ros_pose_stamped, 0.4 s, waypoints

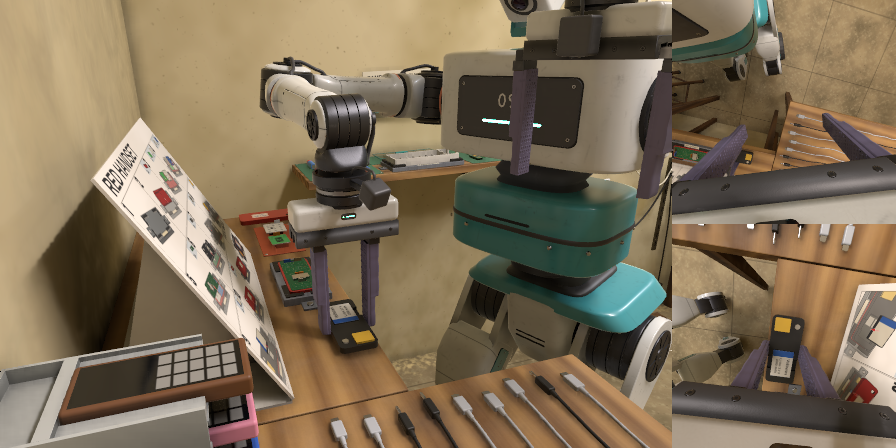R 463 -21 19, 0 0 -100, 92 -39 0, 50. L 293 178 219, 0 0 -100, 0 100 0, 128. Base. Camera 819 423 358, -58 -74 -34, -78 62 -4
right_pose: {position: {x: 0.4633, y: -0.0209, z: 0.0188}, orientation: {x: -0.833, y: -0.554, z: 0.000, w: 0.000}}
right_gripper: {position: 0.0498}
left_pose: {position: {x: 0.2934, y: 0.1784, z: 0.2192}, orientation: {x: 0.000, y: -1.000, z: 0.000, w: 0.000}}
left_gripper: {position: 0.1280}
base: {forward: 0.0000, left: 0.0000, turn_left: 0.000}

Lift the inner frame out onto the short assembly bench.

right_pose: {position: {x: 0.4633, y: -0.0213, z: 0.0133}, orientation: {x: -0.833, y: -0.554, z: 0.000, w: 0.000}}
right_gripper: {position: 0.0618}
left_pose: {position: {x: 0.2932, y: 0.1787, z: 0.2191}, orientation: {x: 0.000, y: -1.000, z: 0.000, w: 0.000}}
base: {forward: -0.0001, left: 0.0000, turn_left: 0.000}
